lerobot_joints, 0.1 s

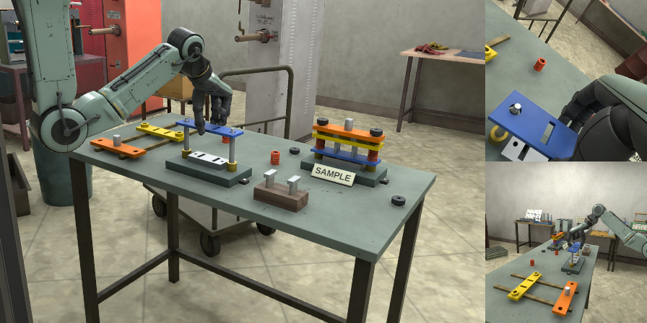R joints -22 -6 130 12 -89 -17, 436 206 139, 0 -1 -100, 74 67 -1, 44, tips 19 22 149, 31 85 150, 8 85 150, -13 51 67. Torso joints 708. Base. Camera 218 -998 507, 24 90 -36, 97 -24 4
{"j1.pos": -21.6, "j2.pos": -6.2, "j3.pos": 129.6, "j4.pos": 12.2, "j5.pos": -88.6, "j6.pos": -17.3, "grip.pos": 39, "thumb_x.pos": 19.5, "thumb_y.pos": 21.6, "thumb_z.pos": 148.7, "index_x.pos": 31.1, "index_y.pos": 85.0, "index_z.pos": 149.8, "middle_x.pos": 8.4, "middle_y.pos": 85.2, "middle_z.pos": 149.6, "ring_x.pos": -13.4, "ring_y.pos": 50.8, "ring_z.pos": 67.2, "t1.pos": 707.8, "forward.pos": 0.0, "left.pos": 0.0, "turn_left.pos": 0.0}

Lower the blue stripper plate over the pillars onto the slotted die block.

{"j1.pos": -21.6, "j2.pos": -6.7, "j3.pos": 128.9, "j4.pos": 12.2, "j5.pos": -87.4, "j6.pos": -17.6, "grip.pos": 26, "thumb_x.pos": 23.5, "thumb_y.pos": 65.3, "thumb_z.pos": 134.6, "index_x.pos": 28.4, "index_y.pos": 62.3, "index_z.pos": 142.8, "middle_x.pos": 7.2, "middle_y.pos": 63.3, "middle_z.pos": 141.4, "ring_x.pos": -13.4, "ring_y.pos": 50.9, "ring_z.pos": 67.1, "t1.pos": 708.0, "forward.pos": 0.1, "left.pos": 0.0, "turn_left.pos": 0.0}
